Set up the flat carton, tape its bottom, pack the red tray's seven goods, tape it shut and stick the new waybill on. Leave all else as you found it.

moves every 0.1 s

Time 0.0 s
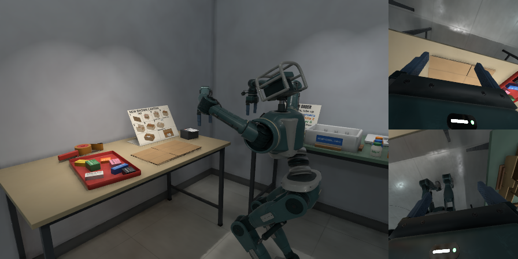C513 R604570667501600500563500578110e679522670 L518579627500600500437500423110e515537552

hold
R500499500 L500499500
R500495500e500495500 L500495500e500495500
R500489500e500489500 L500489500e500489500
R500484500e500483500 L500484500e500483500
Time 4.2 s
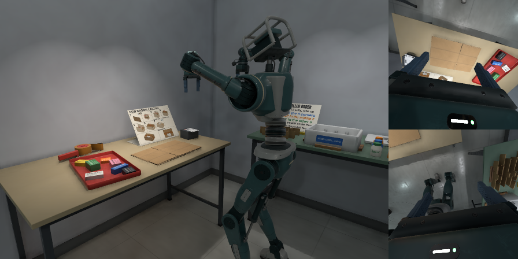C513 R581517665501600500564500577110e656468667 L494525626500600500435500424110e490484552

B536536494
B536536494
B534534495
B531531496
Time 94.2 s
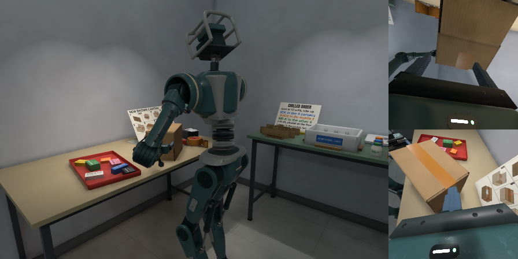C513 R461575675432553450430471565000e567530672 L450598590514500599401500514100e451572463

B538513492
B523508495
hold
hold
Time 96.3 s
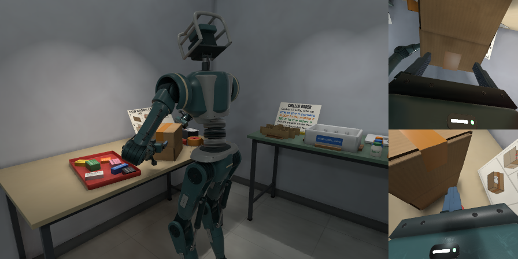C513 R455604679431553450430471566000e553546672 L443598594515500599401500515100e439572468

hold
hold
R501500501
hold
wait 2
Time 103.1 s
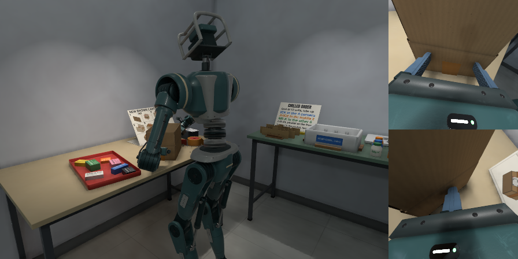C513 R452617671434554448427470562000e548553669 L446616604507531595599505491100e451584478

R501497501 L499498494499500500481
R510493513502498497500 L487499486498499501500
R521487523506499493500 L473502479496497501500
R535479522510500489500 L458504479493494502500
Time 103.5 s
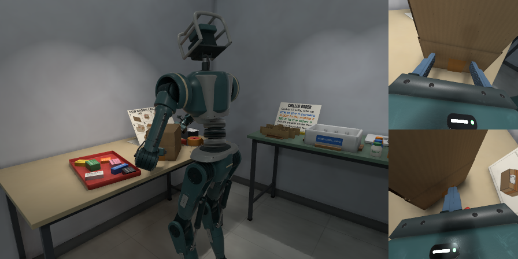C513 R456614675438559448425472559000e550549671 L440616598504533594600506493081e448581473

R545474513512499486500 L446506484492491503500
R550471501511498485500 L439505491492490503500
R548469489508497486500e539463501 L437502497492489502500
R544468478505496489500 L436500499492488501500
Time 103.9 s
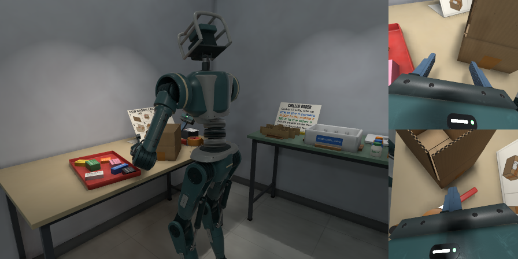C513 R476602676453577458418479554000e567533673 L416618594491544589599510506081e446581475

R539468470503495492500 L437498498491487500500
R531469461500494497500 L438496494489487497500
R523469454498493502500 L439496489487487495500
R517470450496493505500 L440495483485487492500
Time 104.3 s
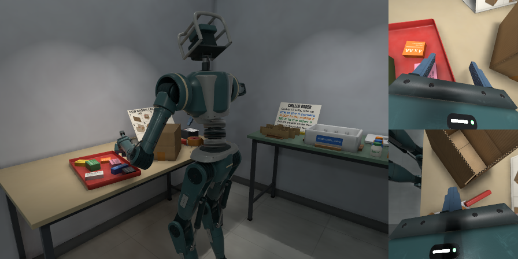C513 R489588661460581457414482547000e582524668 L389616593477558578597508522081e440583485

R514473451495494506500 L442495477484486490500
R510479461495496506500 L445494473483484488500
R507486474497497504500 L446494470481482486500
R504493487498498502500 L447492469480480486500
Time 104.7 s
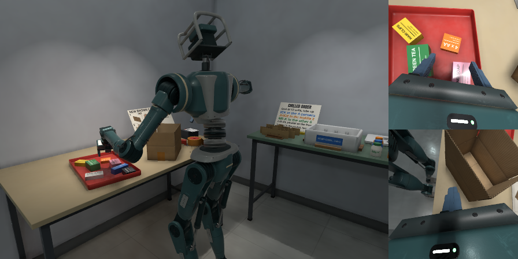C513 R494579644457575450412477543000e591521663 L365614582474579555591500542081e426578493

L451491470482479487500
L463491476486482491500
L477492484490488495500
L489496492495494498500
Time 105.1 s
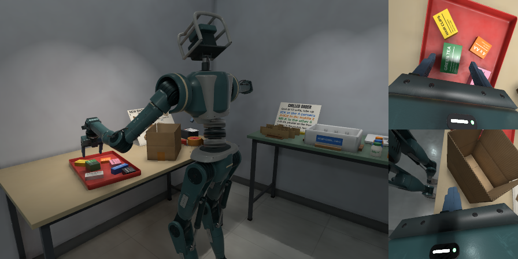C513 R494579643457574449412478542000e591521663 L349611572476592530577499564081e415570503

hold
hold
hold
hold
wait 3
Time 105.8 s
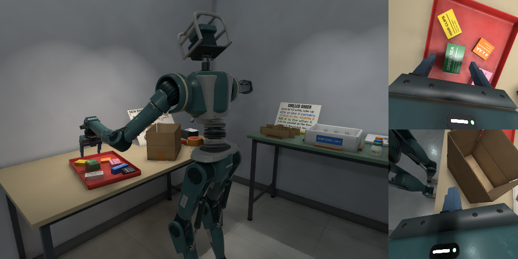C513 R494579643457574449412478542000e591521663 L348611572476593529576500565081e414570503

L501508502
L501517504
L501527505
L500533505500499500500
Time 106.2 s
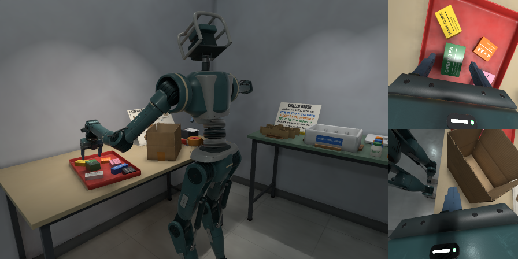C513 R494579643457574449412478542000e591521663 L348617573476593529576500565081e415571505

L500534503
L500530501
L500521499
L501514500
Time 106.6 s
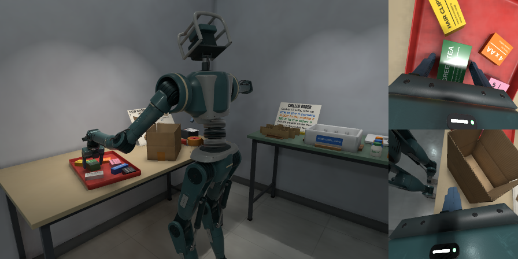C513 R494579643457574449412478542000e591521663 L348630574476593528575499566081e417574507

L501507500
hold
hold
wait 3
L499499500
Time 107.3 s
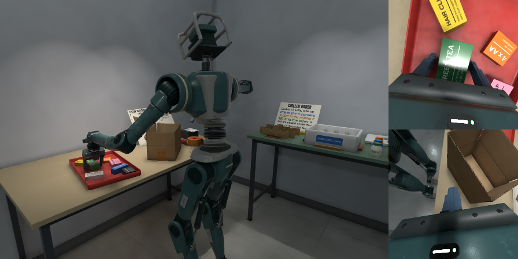C513 R494579643457574449412478542000e591521663 L349631574476593529575500566081e417574508

hold
hold
hold
L500500500500500500463
hold
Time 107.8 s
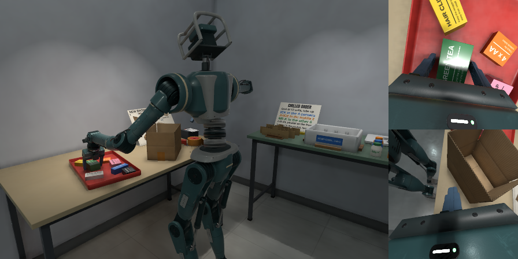C513 R494579643457574449412478542000e591521663 L348631574476593529575500566076e417574508

hold
hold
hold
hold
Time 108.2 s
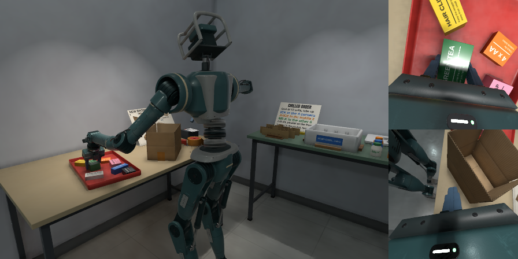C513 R494579643457574449412478542000e591521663 L348631574476593529575500566054e417574508

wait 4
L500496500
L500488500e500500498
L503476504500501500500e499499498
L510465511500503500500
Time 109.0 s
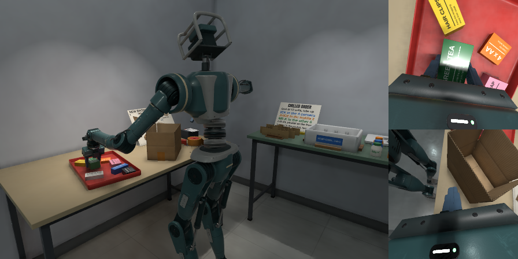C513 R494579643457574449412478542000e591521663 L349626574476593529576500565054e417574507

L519461522500506499500
L531464534499509499500
L539468541499511498500
L543469543499512498500
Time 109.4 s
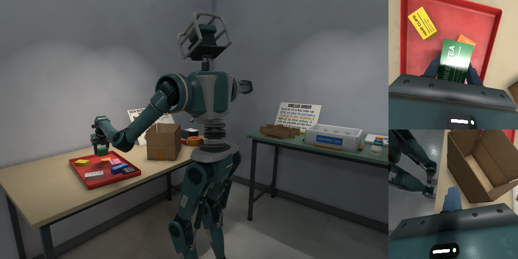C513 R494579643457574449412478542000e591521663 L361611587480593530583499556054e416573510

L544468543500512498500e500500525
L544468542500512498500e500499529
L543467542500512498500e499496532
L542466542500512499500e493488530
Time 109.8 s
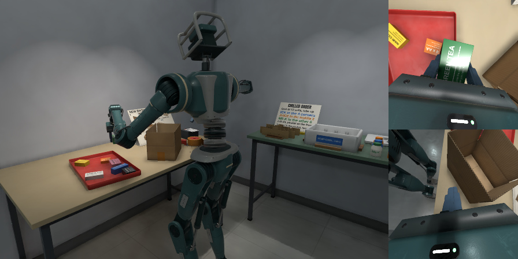C513 R494579643457574449412478542000e591521663 L380597604488594533592498540054e415572522

L543467542500511499500e492485530
L544468541500511499500e491481530
L545470541501511500500e494481533
L547472540501511500500e496479533
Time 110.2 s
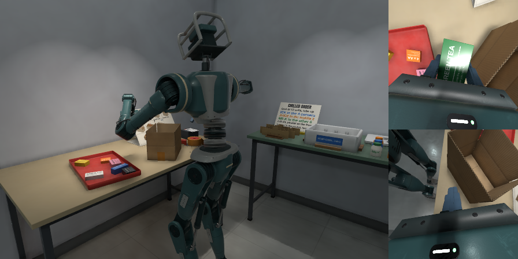C513 R494579643457574449412478542000e591521663 L399583621494594534597498524054e412564535

L550476540500511500500e501481536
L551482539500511500500e509486538
L554488539501511500500e516491538
L556492538502511501500e521493537
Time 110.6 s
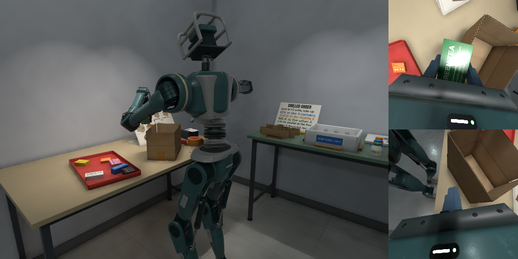C513 R494579643457574449412478542000e591521663 L422575638499594535600498508054e416558551

L556497537502511501500e524495535
L556501536502511501500e526496533
L548503530502509501500
L535502520501506500500
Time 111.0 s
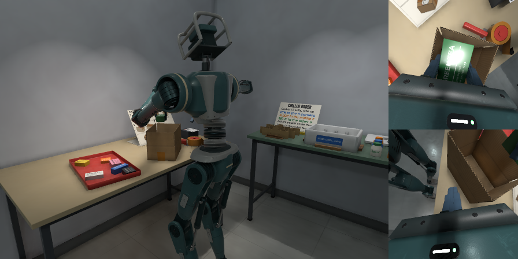C513 R494579643457574449412478542000e591521663 L445575652503593537600500493054e426556565

L520501511501503500500
L508500504
hold
L500500500
hold
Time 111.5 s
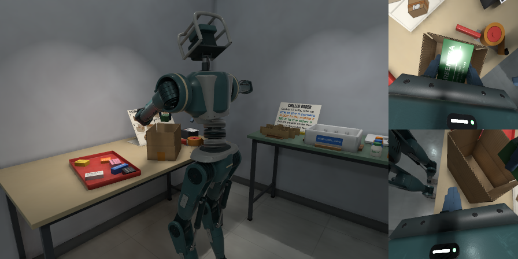C513 R494579643457574449412478542000e591521663 L450576655504593537600500490054e429555567

L500505500
L501514500
L501530499
L501547499
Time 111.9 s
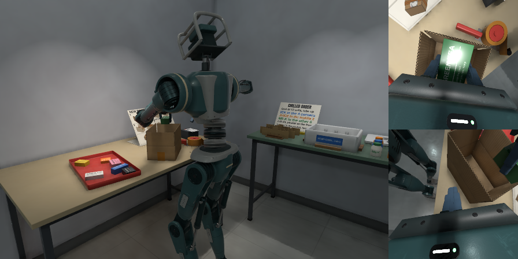C513 R494579643457574449412478542000e591521663 L451582655504593537600500490054e430558566

L501558499e509524487
L500562499500501500500e512524487
L500561500e512521489
L500560499
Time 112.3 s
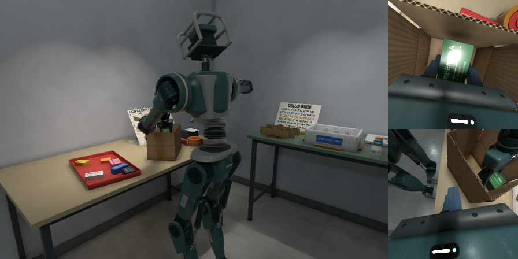C513 R494579643457574449412478542000e591521663 L451608655504593537599500490054e434567561

L501554499
L500544500
L500531500
L500519499
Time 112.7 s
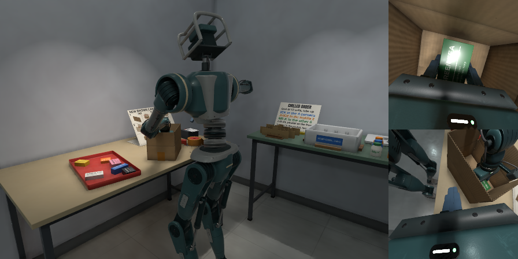C513 R494579643457574449412478542000e591521663 L451627655504593537599500490054e438572559

L500510500500500500515
hold
hold
hold
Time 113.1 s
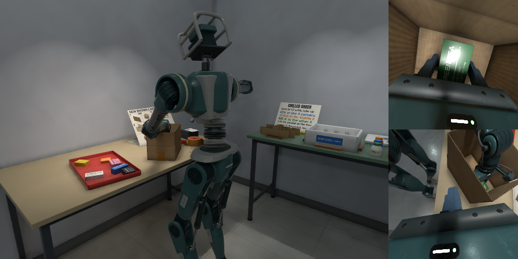C513 R494579643457574449412478542000e591521663 L451630655504593537599500490069e439572560

hold
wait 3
L500492500
L500482500
L500466500
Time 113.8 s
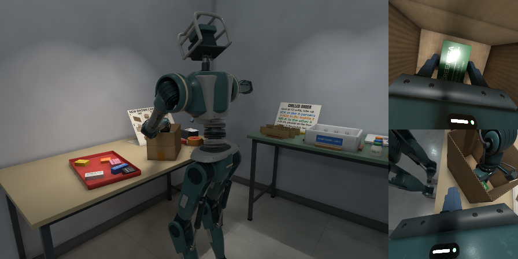C513 R494579643457574449412478542000e591521663 L451626655504593537599500490069e438571559

L499453500
L500443501e489487505
L500438501e490484508
L500436501500500500500e490481511
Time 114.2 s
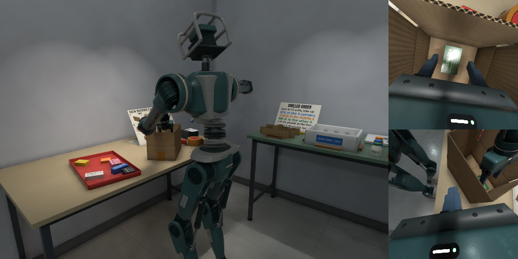C513 R494579643457574449412478542000e591521663 L451603655504593537599500490069e433566561

L498438499500499500507e490478512
L490446494500495500500e489482506
L479457486500490500500
L464471475501483500500e474491483
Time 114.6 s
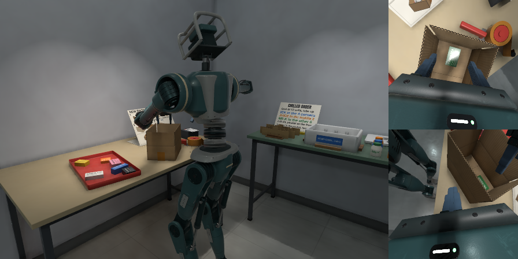C513 R494579643457574449412477542000e591521663 L446580652501592538600500497076e428559563

L454483467501478499500e468495471
L449492461501475499500e466495463
L451497458502474499500e471498460
R500500500 L452502455501474500500e472497455
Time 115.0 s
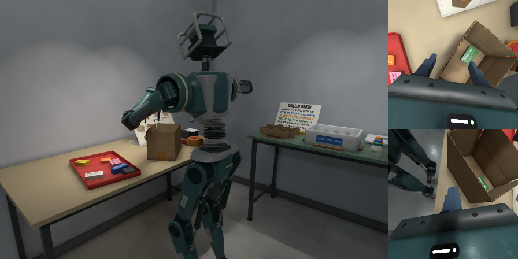C513 R494578643457574449412477542000e591521663 L426575636489592539595498532076e414557549

L454508453500475499500e477498455
L457513453500475499500
L460518452500475499500
L462521450500475499500
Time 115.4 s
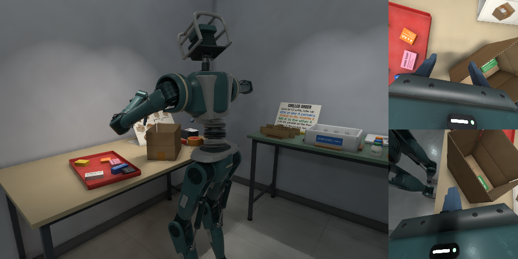C513 R494579643457574449412478542000e591521663 L407580616477592533576497564076e406558530

L464523449499475499500
L466524449498475499500
L467524448498475499500
L468523447499474500500
